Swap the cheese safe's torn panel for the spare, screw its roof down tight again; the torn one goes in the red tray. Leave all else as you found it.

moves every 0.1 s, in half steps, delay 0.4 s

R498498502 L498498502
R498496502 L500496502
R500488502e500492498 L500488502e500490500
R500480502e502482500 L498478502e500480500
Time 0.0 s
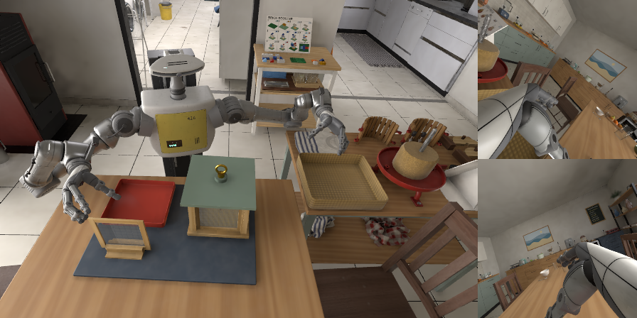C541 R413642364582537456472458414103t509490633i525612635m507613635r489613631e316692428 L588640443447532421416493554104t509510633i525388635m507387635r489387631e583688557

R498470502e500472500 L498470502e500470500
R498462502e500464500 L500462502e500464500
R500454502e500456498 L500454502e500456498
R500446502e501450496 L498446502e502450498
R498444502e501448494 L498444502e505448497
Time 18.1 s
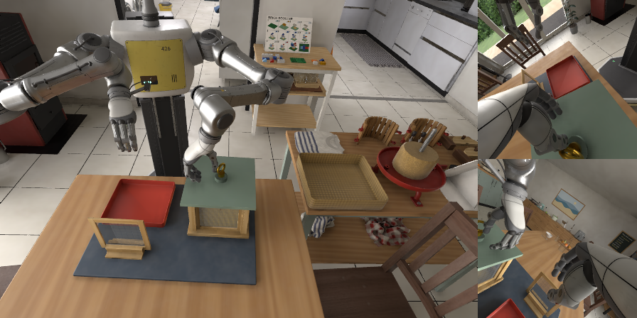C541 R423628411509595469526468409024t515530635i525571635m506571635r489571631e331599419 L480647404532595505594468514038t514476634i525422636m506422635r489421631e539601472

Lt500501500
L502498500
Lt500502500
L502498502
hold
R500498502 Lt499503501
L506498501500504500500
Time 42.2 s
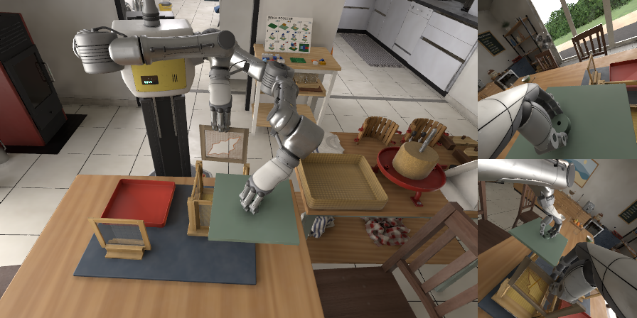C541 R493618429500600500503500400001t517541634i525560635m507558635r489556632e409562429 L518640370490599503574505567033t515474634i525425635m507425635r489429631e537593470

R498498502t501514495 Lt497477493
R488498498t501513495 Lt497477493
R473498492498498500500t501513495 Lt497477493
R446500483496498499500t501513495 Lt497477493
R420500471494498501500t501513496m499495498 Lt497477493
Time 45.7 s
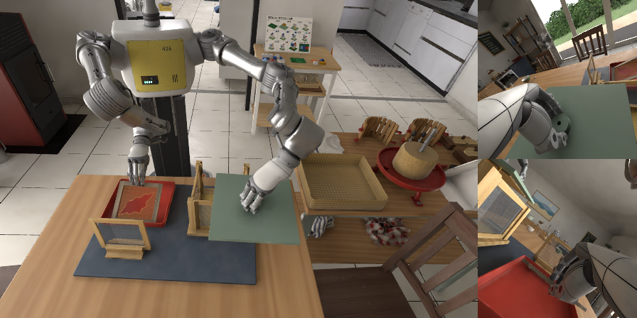C541 R415687427500582442504443418005t516538635i525560635m506559635r489556631e411596426 L519640370490599503574505567033t515474634i525425635m507425635r489429631e537593470

Rt499493500i500509501m500510501r500509500 Lt497477493i498514496
Rt499495500i500505500m500507501r500510500 Lt497477493
R497498504 Lt497477493
Lt497477493
R499496504504500499500 Lt497477493
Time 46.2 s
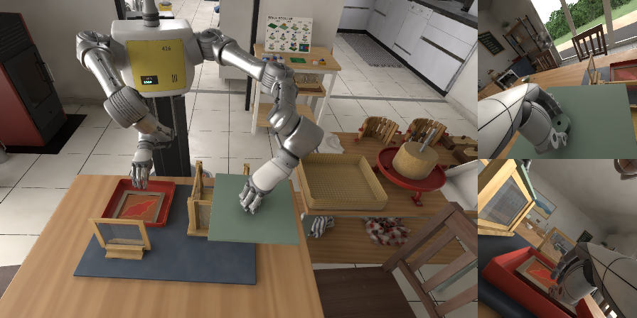C541 R414696430498581442501442419012t516536634i525565635m506564634r489561631e417605431 L518640370490599503574505567033t515474634i525425635m507425635r489429631e537593470

R499496504509500498500 Lt497477493
R497494504513500499500 Lt497477493
R497486504515500499500 Lt497477493
R497466504516502499500 Lt497477493
R498444498519504498500 Lt497477493
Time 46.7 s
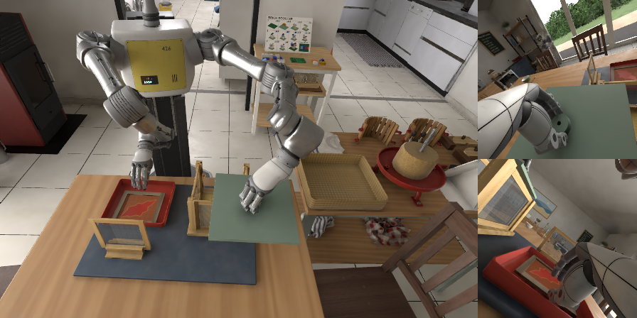C541 R414696431498582443501443418023t515531634i525570635m506571635r489571631e417604431 L518640370490599503574505567033t515474634i525425635m507425635r489429631e537593470

R498424479521504498500 Lt497477493
R499416457519502498500 Lt497477493
R499420434517498497500 Lt497477493
R499428418515496499500 Lt497477493
R498430412512496500500 Lt497477493
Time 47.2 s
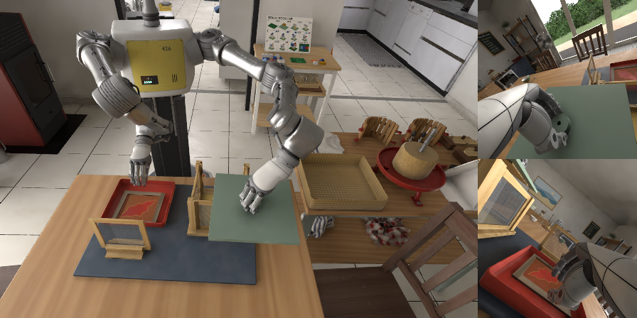C541 R414689431499590455499455410023t515531634i525570635m506571635r489571631e412591427 L518640370490599503574505567033t515474634i525425635m507425635r489429631e537593470

R500430410510498500500 Lt496477493
R500432410513498499500e399414516 Lt496477493
R500436410515496499500e376448505 Lt496477493
R497444405515496499500e374478498 Lt496477493
R496456403516498499500e391502496 Lt496477493
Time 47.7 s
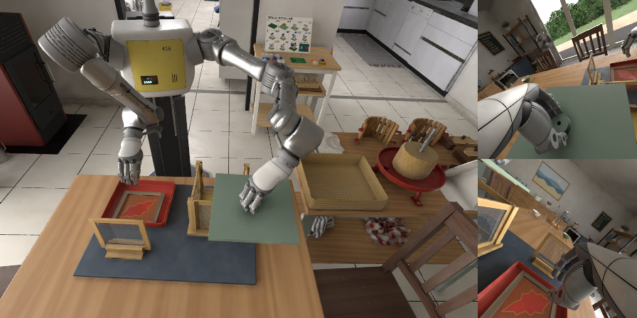C541 R415670413499595469500469405023t515531634i525570635m506571635r489571631e391554424 L518640370490599503574505567033t515474634i525425635m507425635r489429631e537593470

R497472407518498500500e422516494 Lt496477493
R497484416516498499500e439532487 Lt496478493
R497494428515500499500e459540483 Lt496478493
R496504440515500499500e481536484 Lt496477493
R495506454513500499500 Lt496477494
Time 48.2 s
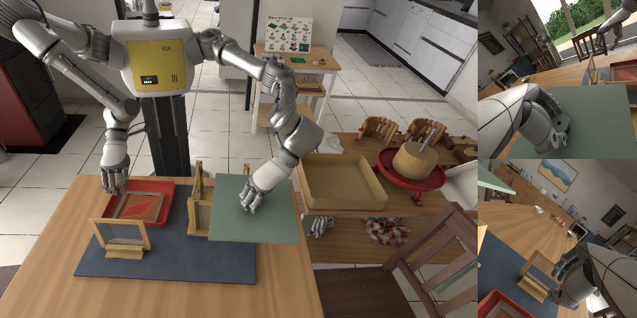C541 R415655389500599483502483402023t515531634i525570635m506571635r489571631e362541426 L518640370490599503574505567033t515474634i525425635m507425635r489429631e537593470

R497504467508500500500 Lt496477494
R498502479 Lt496477493
R500500490502500500500 Lt496477493
Lt496477493
Lt496477493
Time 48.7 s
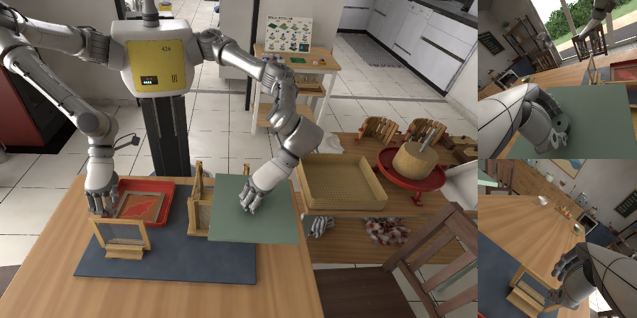C541 R415653370500600498503498400023t515531634i525570635m506571635r489571631e352547424 L518640370490599503574505567033t515474634i525425635m507425635r489429631e537593470

Lt496477493
Lt496477493
Lt496477493
Lt496477493
Lt496477493
